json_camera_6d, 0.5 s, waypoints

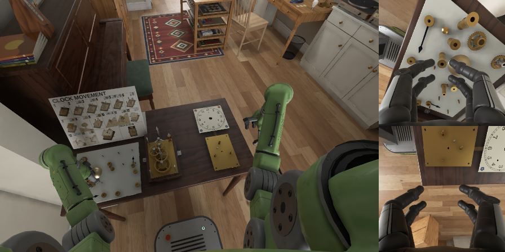R 303 37 765, 0 57 82, -22 -80 56, 69, tips 18 -43 147, 18 42 147, -18 42 147, -18 -42 146. L -468 253 785, 0 57 82, -68 -60 42, 28, tips 19 22 147, 18 -22 146, -18 -22 146, -18 22 146. Base. Camera 858, 0 -57 -82
{"right": {"position": [0.303, 0.037, 0.765], "rotation": [-0.976, 0.177, -0.123, -0.216, -0.803, 0.555], "gripper": 0.069, "thumb": [0.018, -0.043, 0.147], "index": [0.018, 0.042, 0.147], "middle": [-0.018, 0.042, 0.147], "ring": [-0.018, -0.042, 0.146]}, "left": {"position": [-0.468, 0.253, 0.785], "rotation": [-0.731, 0.560, -0.389, -0.682, -0.600, 0.419], "gripper": 0.028, "thumb": [0.019, 0.022, 0.147], "index": [0.018, -0.022, 0.146], "middle": [-0.018, -0.022, 0.146], "ring": [-0.018, 0.022, 0.146]}, "base": [0.000, 0.000, 0.000]}

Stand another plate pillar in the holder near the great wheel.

{"right": {"position": [0.303, 0.037, 0.765], "rotation": [-0.976, 0.177, -0.124, -0.216, -0.803, 0.555], "gripper": 0.070, "thumb": [0.018, -0.043, 0.146], "index": [0.018, 0.043, 0.147], "middle": [-0.018, 0.043, 0.147], "ring": [-0.018, -0.043, 0.146]}, "left": {"position": [-0.467, 0.255, 0.789], "rotation": [-0.731, 0.561, -0.388, -0.682, -0.602, 0.416], "gripper": 0.028, "thumb": [0.019, 0.022, 0.147], "index": [0.018, -0.023, 0.146], "middle": [-0.018, -0.022, 0.147], "ring": [-0.018, 0.021, 0.147]}, "base": [0.000, 0.000, 0.000]}
